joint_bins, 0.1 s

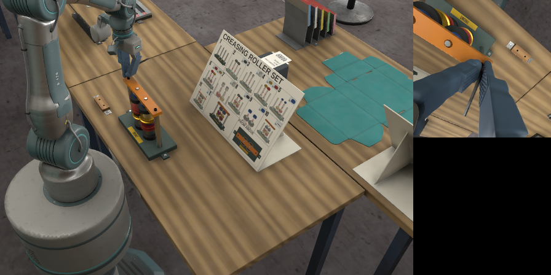R joints -24 5 122 1 56 17, 381 161 205, -4 -1 -100, -12 99 -1, 4. Torso joints 158. Base. Camera -264 -873 1111, 49 50 -71, 71 -70 0

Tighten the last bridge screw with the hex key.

129 128 128 129 127 171 0 128 128 128 128
